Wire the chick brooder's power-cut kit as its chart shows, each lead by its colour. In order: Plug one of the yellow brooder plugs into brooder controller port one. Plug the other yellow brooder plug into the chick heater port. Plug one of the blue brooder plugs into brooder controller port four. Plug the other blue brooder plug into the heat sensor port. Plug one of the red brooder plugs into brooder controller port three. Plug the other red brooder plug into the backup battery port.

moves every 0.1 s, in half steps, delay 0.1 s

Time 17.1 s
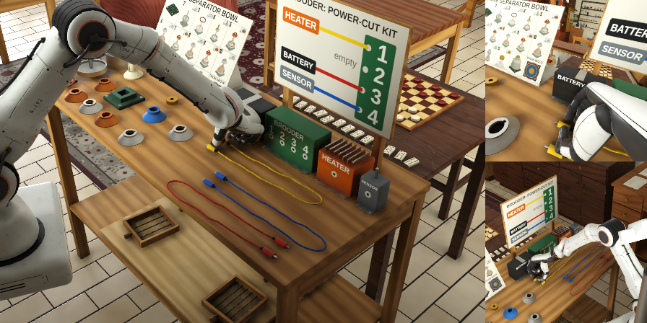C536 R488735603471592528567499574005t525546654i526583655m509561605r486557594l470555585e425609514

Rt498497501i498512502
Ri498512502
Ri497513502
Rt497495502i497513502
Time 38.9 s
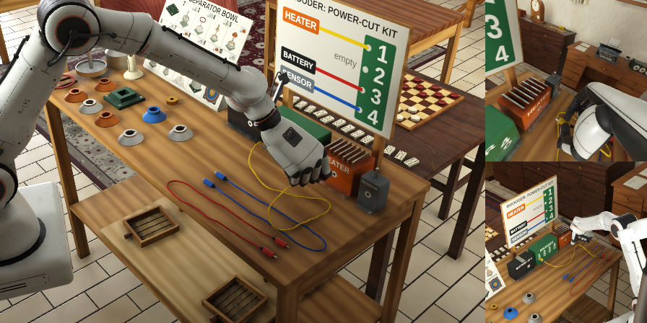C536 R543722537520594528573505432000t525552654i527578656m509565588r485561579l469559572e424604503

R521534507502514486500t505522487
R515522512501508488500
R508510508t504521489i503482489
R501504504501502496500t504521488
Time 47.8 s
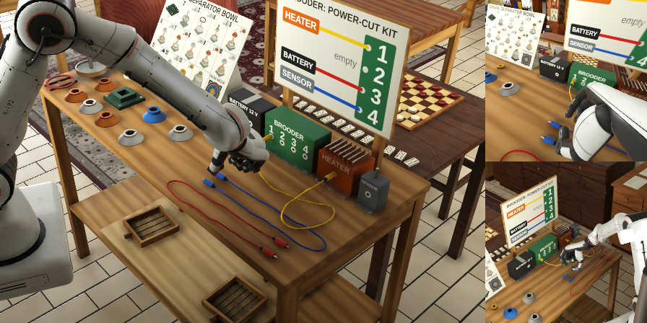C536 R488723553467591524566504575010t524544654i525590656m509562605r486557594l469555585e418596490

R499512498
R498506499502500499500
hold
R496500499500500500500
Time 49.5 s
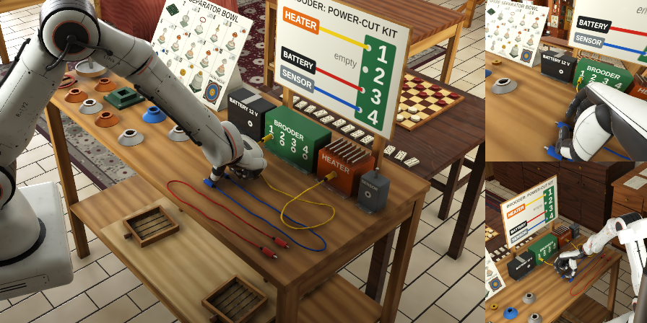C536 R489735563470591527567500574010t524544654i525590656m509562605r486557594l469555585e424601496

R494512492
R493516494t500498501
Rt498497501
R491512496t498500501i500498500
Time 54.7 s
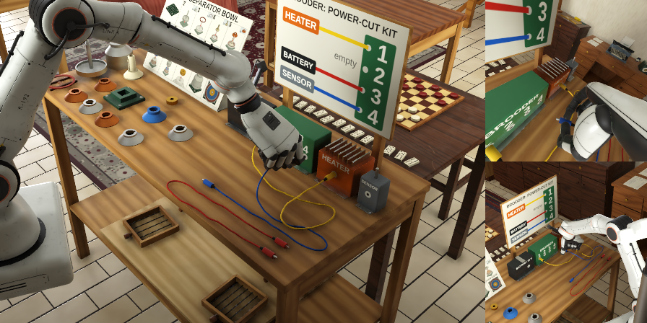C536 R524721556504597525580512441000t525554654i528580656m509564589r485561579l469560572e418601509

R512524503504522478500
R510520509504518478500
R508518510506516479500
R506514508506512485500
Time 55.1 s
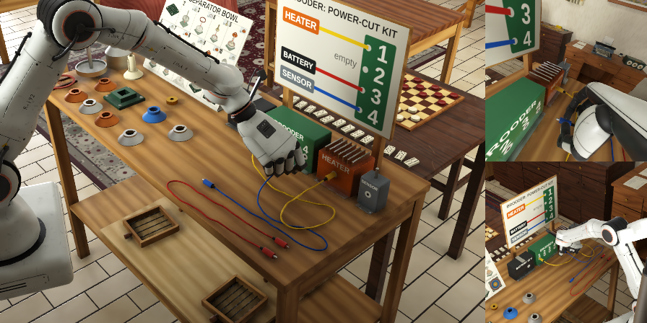C536 R528725558523594526571502430000t525554654i528580656m509564589r485561579l469560572e420604513

R503508505504506491500
R502502501502502494500t505519490i502482490
Rt504515493i501486493m500500498r500502498l500500499
Rt504510495i501491495
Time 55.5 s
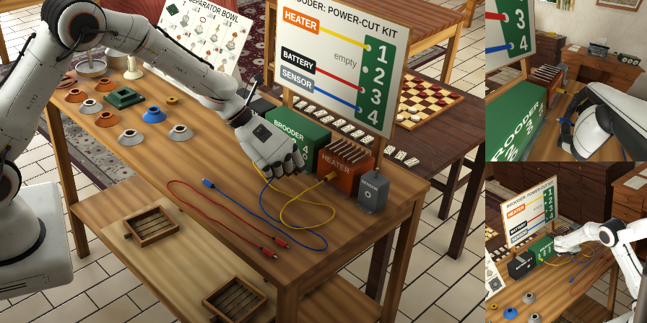C536 R530727559530592527568500427000t525554654i526580656m509564589r485561579l469560572e420605515

Rt503510496i502491496m500500499r500501499
Rm500500501l501500501
hold
Rr500499501
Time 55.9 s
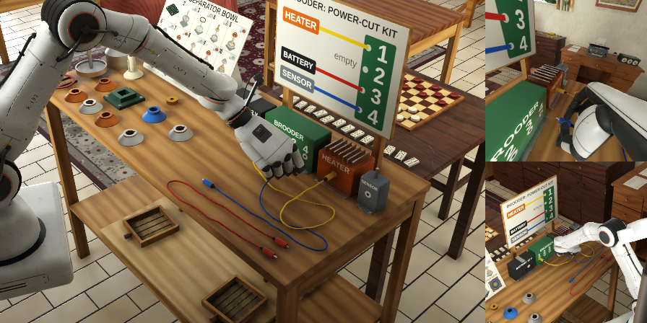C536 R530727559530592527568500427000t527553654i526581657m509564588r485562578l468560571e420605515

hold
R503498503499500502500
R513496514497498505500
R521494524494494509500
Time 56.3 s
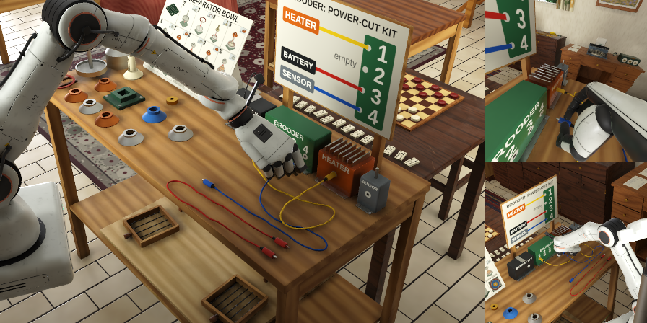C536 R531727560528592526568500427000t527553654i526581657m509565588r486561579l468560572e421606515

R524492527491492510500
R523494523492494508500t502512494i502488494m500500501
R520496518t502515492i502486492
R515498514t502517491i502484490
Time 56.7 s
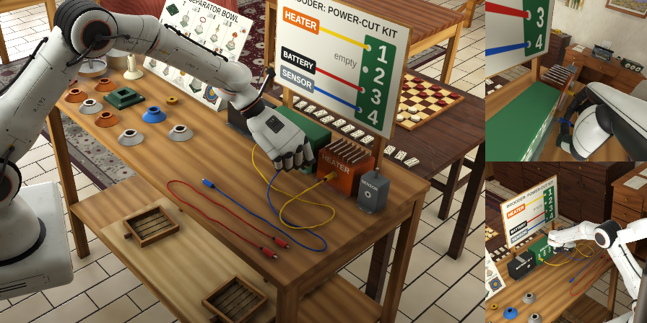C536 R536726566522595522571500430000t527553654i526580657m509565589r486561579l468560572e425611518

R510498509t502519490i503482489
R509496506
Rt503514493i503486493m500500499
R504496507t503516492i501484491
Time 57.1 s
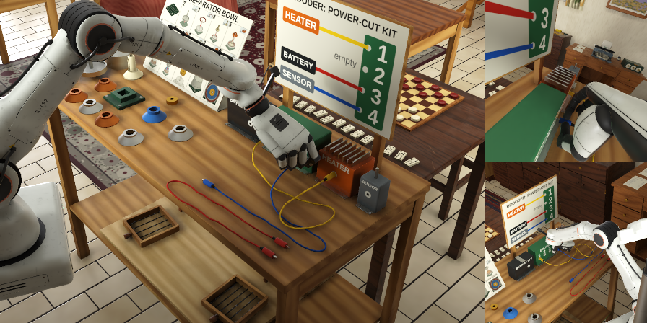C536 R538726566522595522571500430000t526554654i528581657m509565589r486561579l468560572e426613519

Rt504518490i501481489
Rt504521488i502479487m500500501
Ri502478486
hold
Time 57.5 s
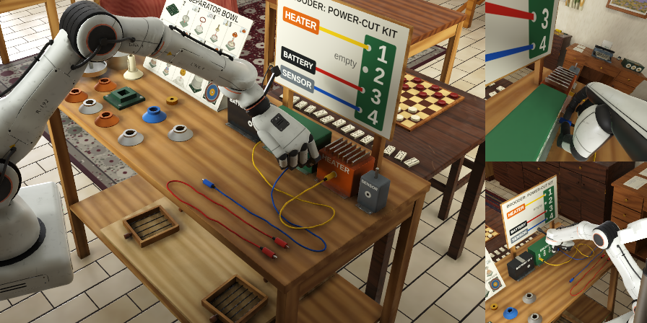C536 R538726567522595522571500430000t525554654i527581656m509565589r486561579l468560572e426613519

Rt505522488i503479487
hold
hold
R502496507
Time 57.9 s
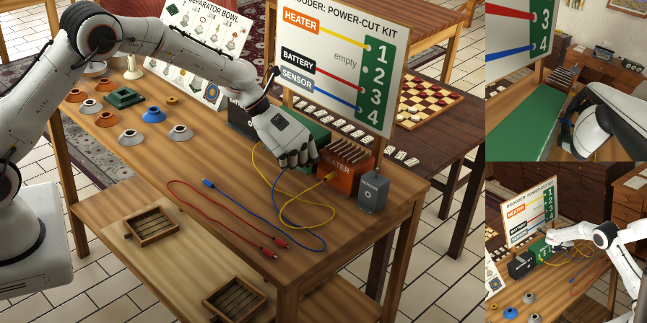C536 R538726567522595522571500430000t525554654i527581656m509565589r486561579l468560572e426613519

R504496507
R504496509
R506496510
R506496510
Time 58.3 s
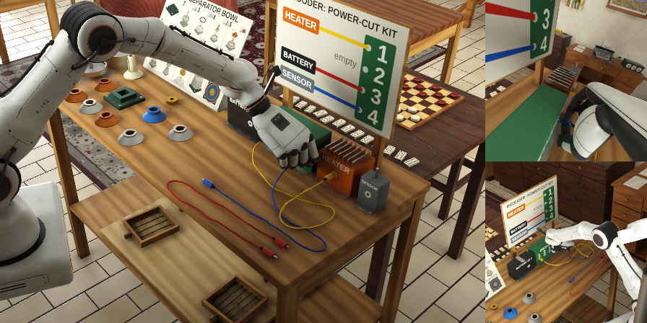C536 R538727567522595522571500429000t525554654i527581656m509565589r486561579l468560572e427614520

R506496510
R507496512
hold
hold
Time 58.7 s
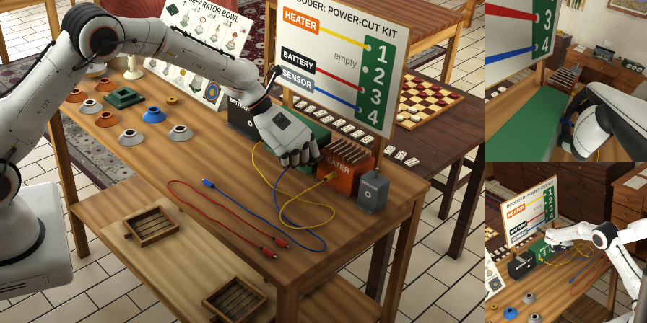C536 R539727568522595522571500429000t525554654i527581656m509565589r486561579l468560572e427614520

R504496507
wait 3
R502496507
R499496504
R496496501
R494496498
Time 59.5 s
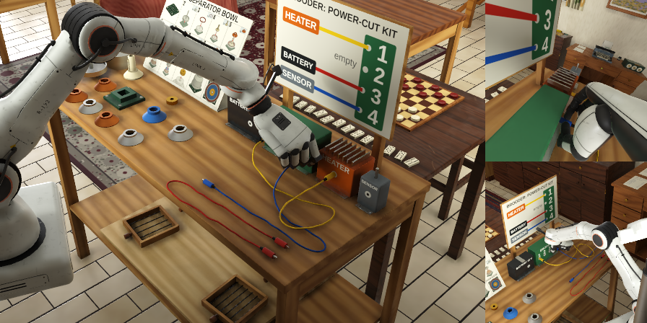C536 R539727568522595522571500430000t526554654i527581656m509565589r486561579l468560572e427614520

R494496498
hold
hold
R498498499t503512494i502487493
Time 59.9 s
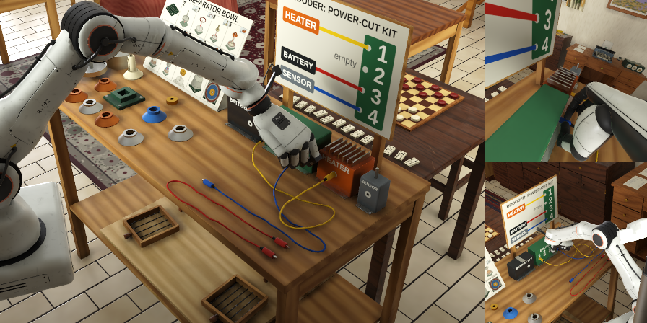C536 R539726568522595522571500430000t526554654i527581657m509565589r486561579l468560572e427614520

R500498500t500501499i500498499
Rt500499500i500501500
Rt500498500i500501500
Rt500498500i500502500
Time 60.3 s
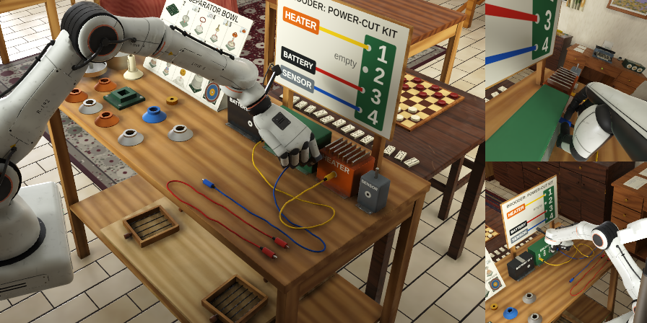C536 R539726568522595522571500430000t526552654i527583657m509565589r486561579l468560572e427614520

Rt500498500i500502500
Rt500494500i499506499m500498505r500499502l500499502
R499494498t499494500i498506499m500499508r500497509l501497507
R495476495i499503500m500499508r500498506l501498505
R492456492499498502500t499497500i499501500m500500508r500496506l501498507
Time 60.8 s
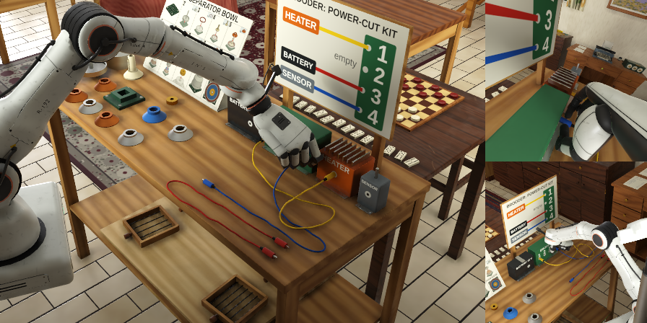C536 R539726568522595522571500430008t526546654i525589656m509563596r486559585l469557576e426613519

R486448490499492510500m499499507r500497505l500500504
R482456489497484518500m499499506l500501504
R478466488496476522500m500500503r500500503l501500502
R476474488498472524500m500500502r500501502
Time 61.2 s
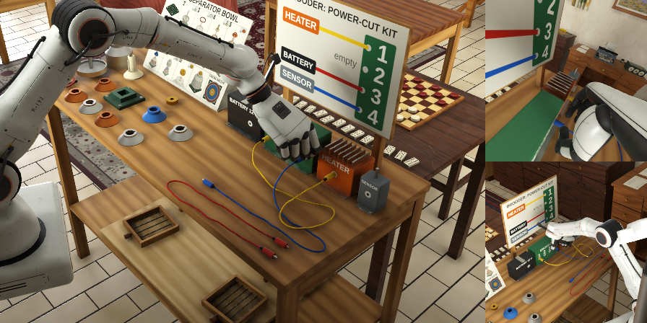C536 R535717566512597522577505436010t525544654i525590656m509562604r486556591l469557582e423607515

R475478485500470525500r500501502l501499501
R473484485500468523500r500501502l500499501
R469488484503468521500l500499501
R463490482503466521500l501499501
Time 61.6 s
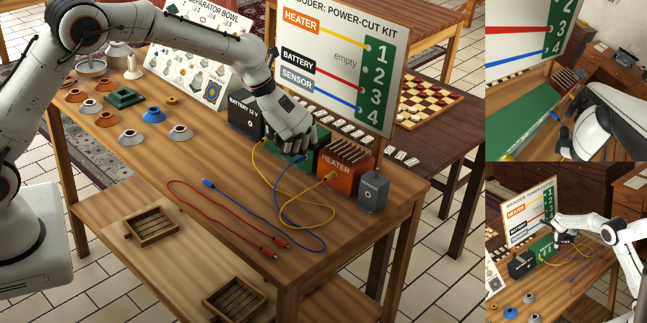C536 R527713563488597521588520457010t525544654i525590656m509561605r486557593l469556584e422604509

R458490479505466520500
R454494478508466518500
R454498478508466517500
R454498480509466515500
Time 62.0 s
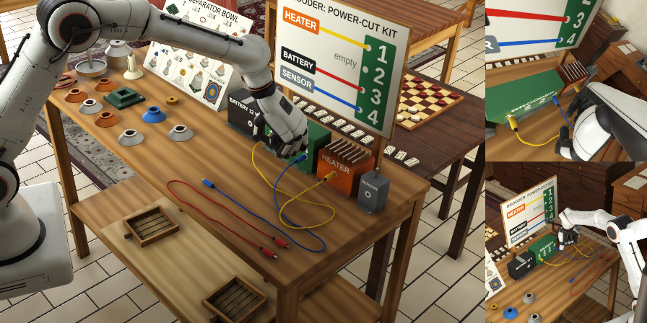C536 R518712559472594519592532479010t525544654i525590656m509561605r486557594l470555584e420600504

R454498480511464513500
R456500478513464512500
R457500481514464510500
R456500480515466506500
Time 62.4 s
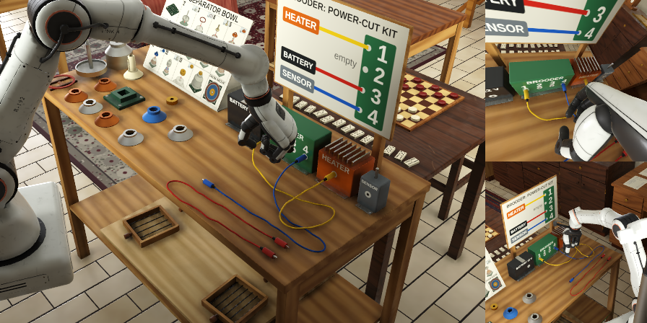C536 R508712555460590517591540506010t525544654i525590656m509561605r486557594l470555584e418598499

R448500476517466505500
R444500475518468503500
R446504476518470501500
R450506479519470499500
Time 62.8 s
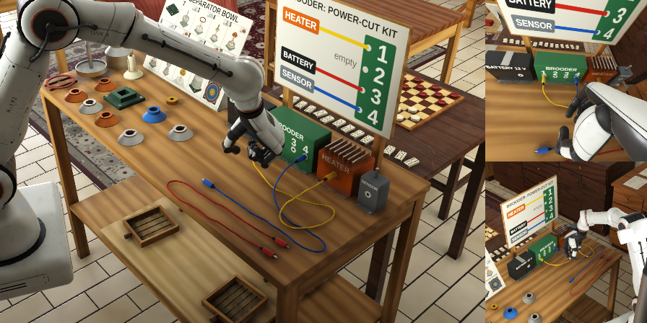C536 R497712551454587516586539533010t525544654i525590656m509561605r486557594l470555584e413594494

R456508480520470495500
R459510481520472493500
R465512483519476490500
R467516483520478487500
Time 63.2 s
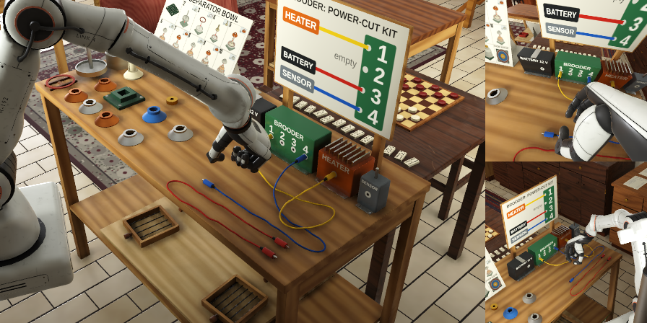C536 R488714547454587517577529556010t525544654i525590656m509561605r486557594l470555584e411592490

R467522485518480486500
R467530485518482486500
R474536489517482484500
R484538492515484483500
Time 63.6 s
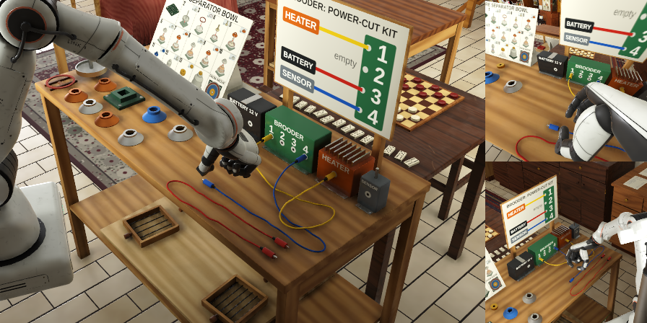C536 R481721544463590523569510572010t525544654i525590656m509561605r486557594l470555584e411592487

R493530494510488486500
R497522495507494489500
R497512497503498495500
R496504499
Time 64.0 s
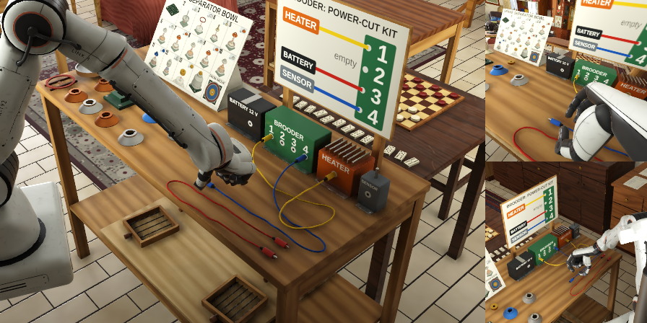C536 R480726544468591526564500577010t525544654i525590656m509561605r486557594l470555584e414594487

R498500499
hold
hold
R494514515500502500500
R488530530501506498500
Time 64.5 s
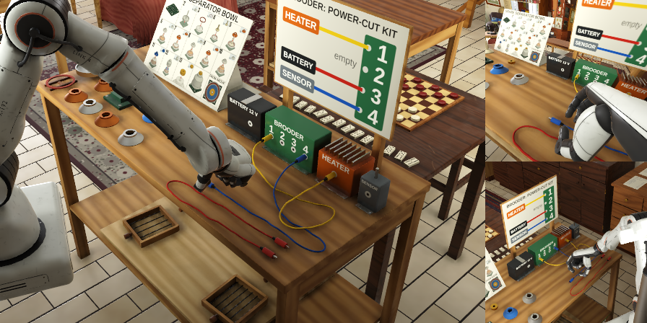C536 R481726544469591526565500576010t525544654i525590656m509561605r486557594l470555584e415594487

R488536532500506500500
R490534524500506500500
R494532515
R497528505501502498500
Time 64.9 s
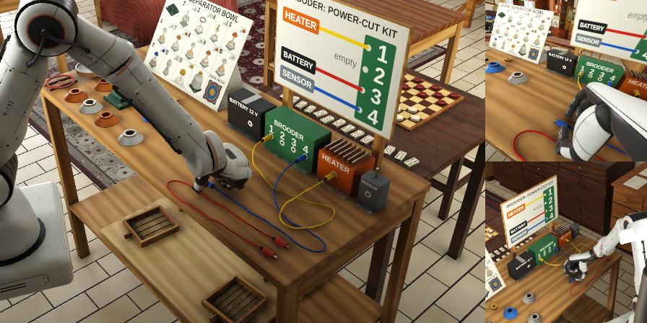C536 R478734551469591527567501574010t525544654i525590656m509561605r486557594l470555584e418596491

hold
Rt499502501i500498501
Rt499504501i500496501
hold
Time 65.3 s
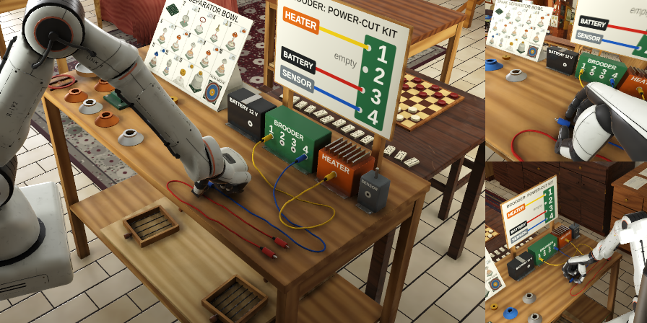C536 R478736551470591527568500573009t525545654i525589656m509561605r486557594l470555584e419597491

R497502497t499503500i500495500
Rt499503500i500495500
Ri501495500
Rt499503500i501495500
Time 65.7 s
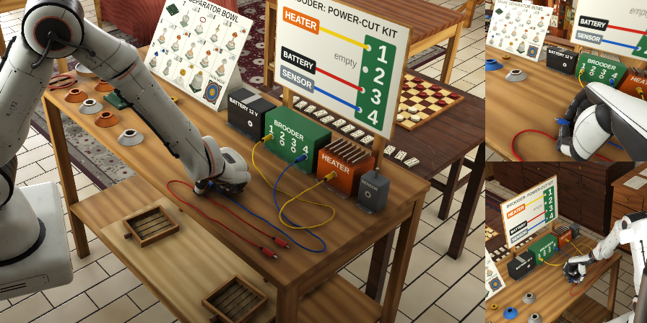C536 R478736551470591527568500573002t525549654i526583657m509561605r486557594l470555584e419597491

Rt499503500i500495500
Rt499499500i500499500
R498500499t500507496i501492495m500500498r500501498l500500498
R498498499t501516492i503485490m500500495r500500496l500500496
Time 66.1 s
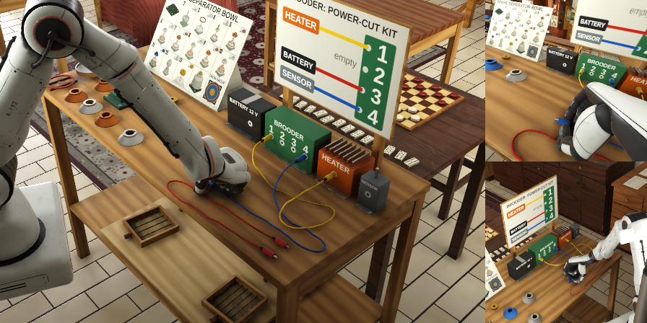C536 R478736551470591527568500573000t525550654i526580656m509561605r486557593l470555584e419597491

R498488499t503522489i505480487r500500496l501501496
R499476498t502517492i503484491m500500495r500500496l501501496
R501458498499502502500t502513494i503487494m500500496r500500496l501501496
R505442495497504503500t501509497i501491497m500500496r500501496
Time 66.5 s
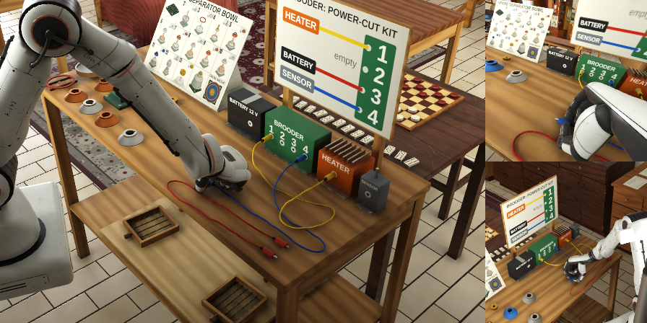C536 R478733551470591527568500573000t525552653i526579655m509562599r486557588l470556579e416595490

R515430491495508505500t502510496i502490496m500500496r500501496l500501497
R524426488492514506500t502513494i502488493m500500496r500501496l500501497
R532430490490516508500t502515492i503486491m500500496r499501496l500501497
R535438493488518507500t502517491i503484490m500501496r499501497l500501497
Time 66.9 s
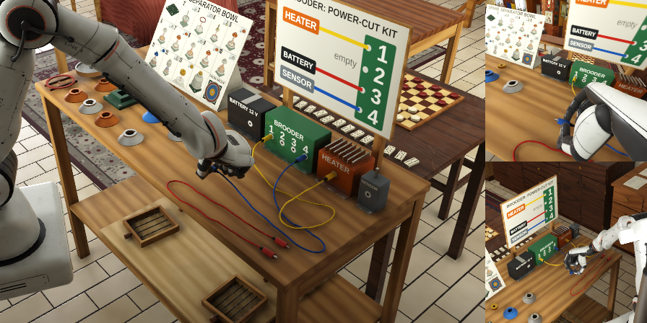C536 R483719549469591526574506567000t525551654i527579656m509562593r486558583l470558575e406590488

R544452499488518507500t503520490i504482489r499502498l500501498
R550462507488520507500t503522489i503480488m500502498r500502498l500501499
R558476515486520507500
R565486521486520505500t503522488i504479488m500501499r500502499
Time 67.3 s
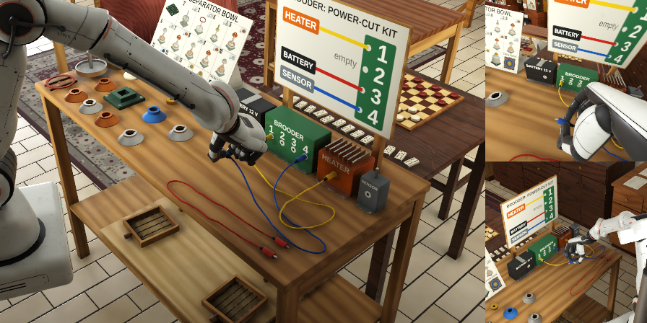C536 R493709550467592523583516554000t525552654i526579656m509564590r486560580l469559572e407590490

R566494517489522503500
R565498513489526501500
R564500502488530499500
R562500491488532499500
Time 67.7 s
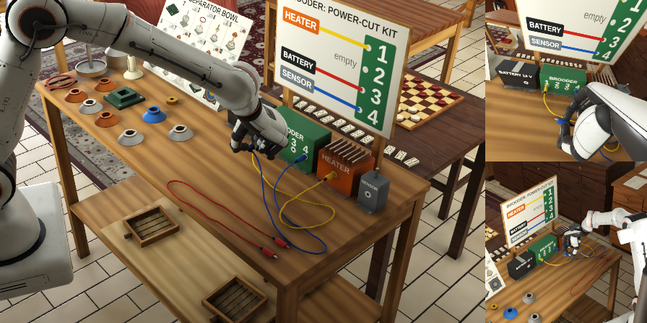C536 R509709553469593520591523534000t525552654i527578656m509564589r486561580l469559572e414595494

R559498480490534497500
R558498468493534496500
R552498458493536494500
R550498451493536494500
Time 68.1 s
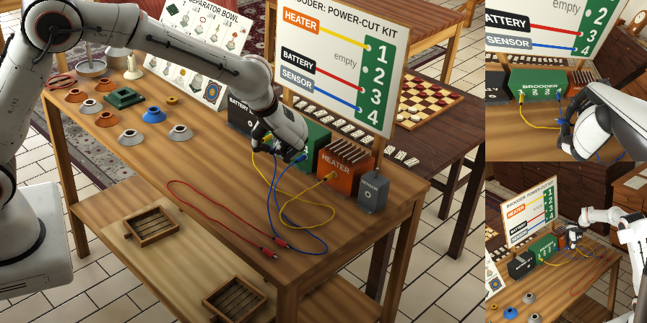C536 R521708548474594522596524512000t525552654i527578656m509564589r486561580l469559572e418597495

R548498450493536494500
R548500449494536492500
R546498450494534490500
R545496448494536490500
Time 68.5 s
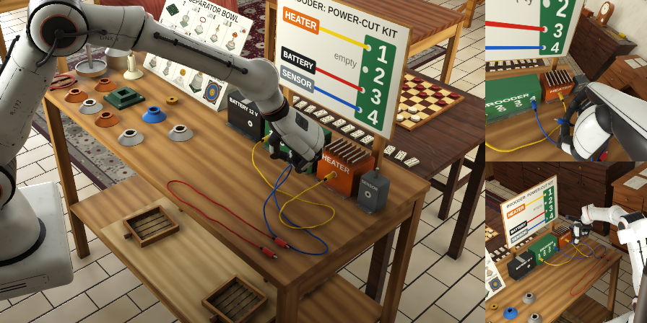C536 R533708538485596525597520484000t525552654i527578656m509564589r486561580l469559572e420598494

R547498446497536489500
R549502447497534487500
R551506447497534487500
R551512447500534485500
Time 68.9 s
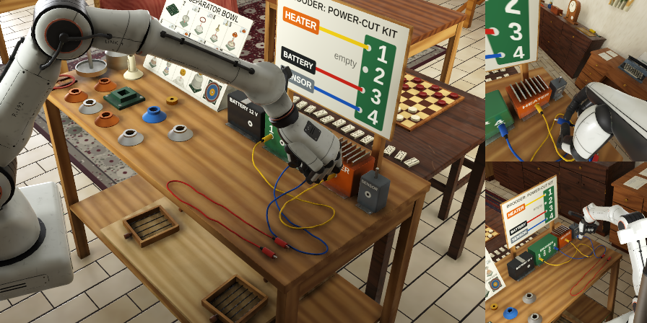C536 R545708527499597526591512459000t525552654i527578656m509564589r486561580l469559572e423600494

R545522454502532486500
R539530462502530486500t504523487
R536544472501528488500
R534554480501526488500
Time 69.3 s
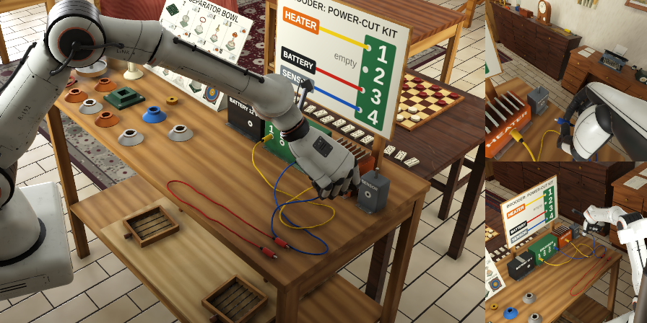C536 R555713519514595527580505440000t525552654i527579656m509564589r486561580l469559572e429605494

R534560488504522486500
R531554500504520485500
R523538508503514488500
R515522512503508490500
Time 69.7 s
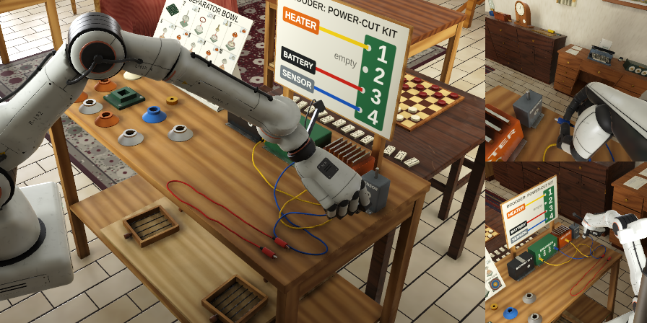C536 R564725518527592527569501428000t525552654i527579656m509564589r486561580l469559572e436612497

R508510508
R501506502t503519490i502482490m500500499r499500499
Rt503515493i502486493m500501498r499501497l500501498
Rt502511495i500490495
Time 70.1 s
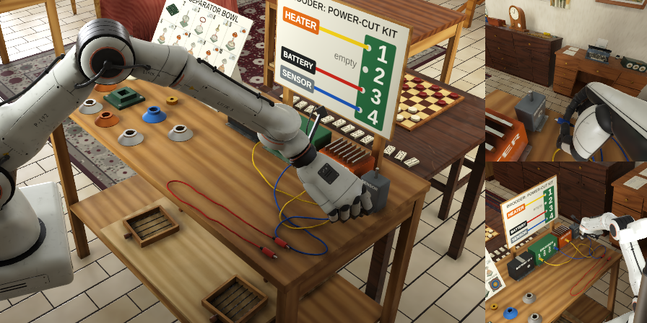C536 R566727519529592527568500427000t526552654i529579657m509564588r485561579l469559572e437614498

R498498499r500501499l500501500
Rm500499501r500500501l501500501
hold
hold
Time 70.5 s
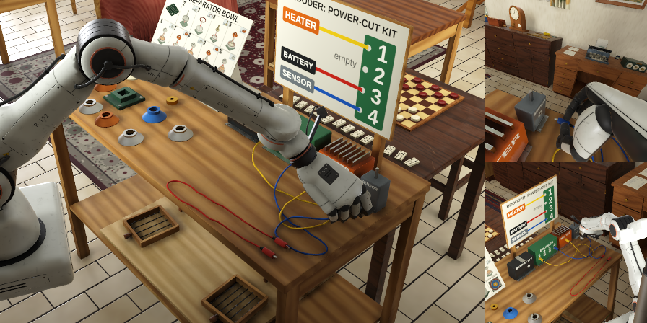C536 R566727519529592527568500427000t526552655i527579657m509564588r485562578l468560571e437614498

R508496510499500502500
R516494519499500504500
R521494524497500503500
R519496523497500503500t502513493i501488493m500500501l501499501
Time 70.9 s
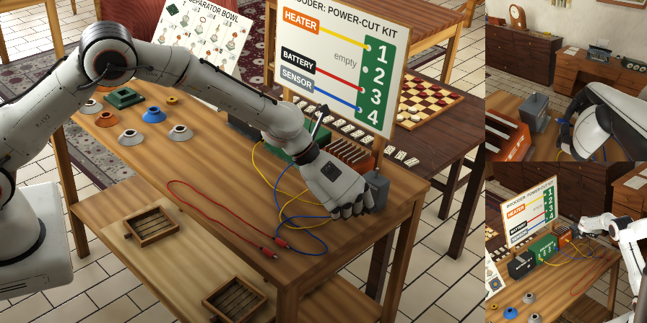C536 R569727522528593526568500427000t526552654i527579657m509564588r485562579l468560571e439617500

R519494522498500501500t502513494i501489494
R516496517
R512498511t502515492i503486492
R508498508t502515493
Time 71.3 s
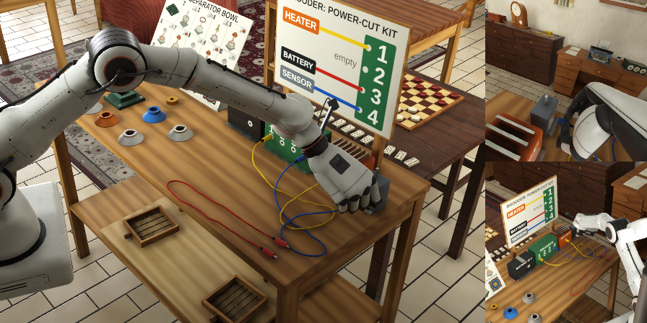C536 R572726526527593525568500427000t526552654i526579657m509564589r485562579l469559572e442621502

R505496505t502512494i502489494m500500499
R503496505t502514493i502487493
R503496505t503517492i503485492
Rt503519490i504483490m500500501
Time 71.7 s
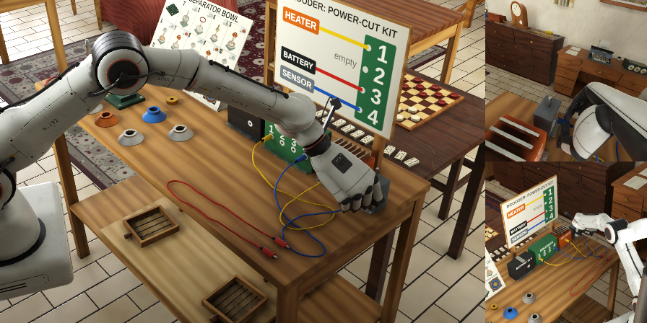C536 R573726527527593525568500426000t525552654i526579657m509564588r485562579l469559572e442622502

Rt504521489i504481489
Rt504523487i505479487
hold
R500496506
R502496509
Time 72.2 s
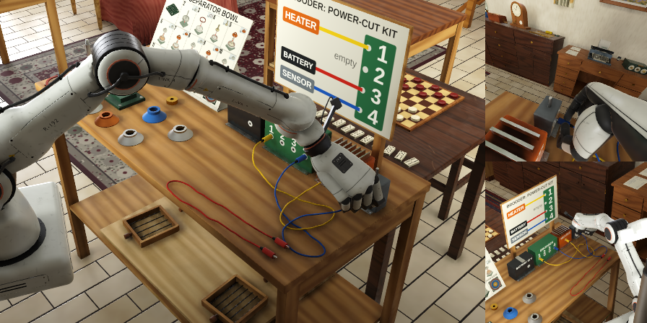C536 R573726527527593525568500426000t525552654i526579657m509564589r485562579l469559572e442622503

R503496511
R505496512
R505496512
R507494512
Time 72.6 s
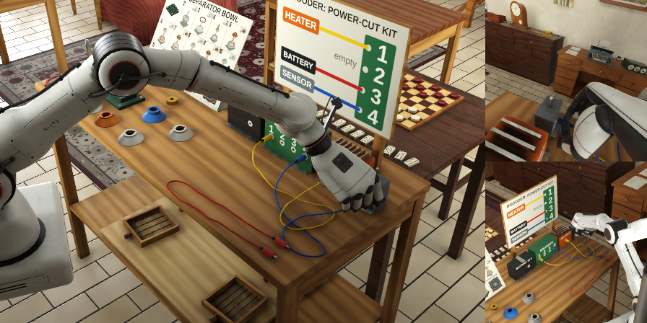C536 R574727527527593525567500426000t525552654i526579657m509564589r485562579l469559572e443623503

R507494512
R507494514
R503496511
R503496511
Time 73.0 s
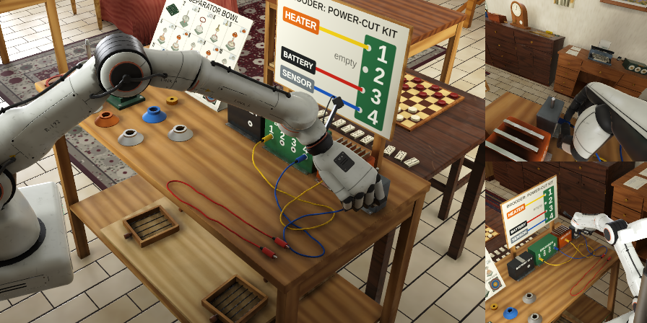C536 R575726528527593525567500426000t525552654i526579657m509564589r485562579l469559572e443623503

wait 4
R500496508
R497496505
R495496503
R493496502
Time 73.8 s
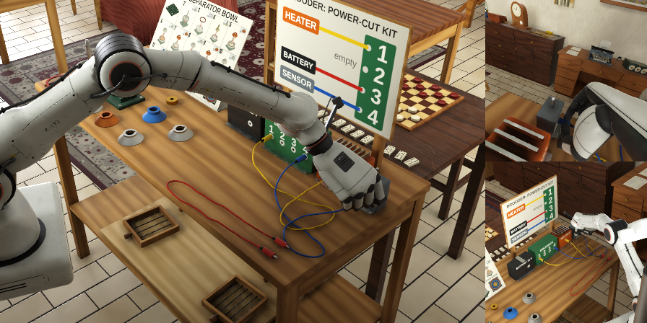C536 R574726528527593525568500426000t525552654i526579657m509564589r485562579l469559572e443623503

R493496502
hold
hold
R498498501t502512494i503488494
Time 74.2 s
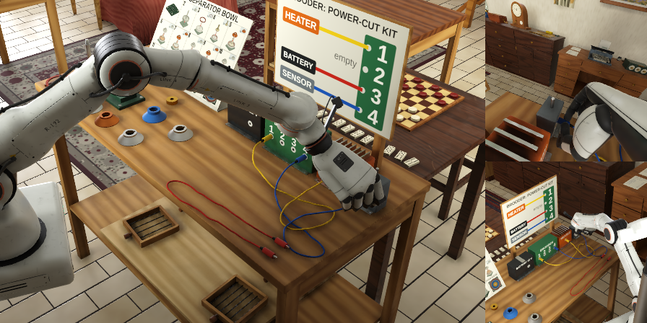C536 R574726528527593525568500426000t526553654i526579657m509564589r485562579l469559572e443623503

R500498500t499500500i500499500l500500501
Rt500499500i500501500l500500501
R499498502t500498500i499502500l501500500
Rt500498500i499502500l501500500
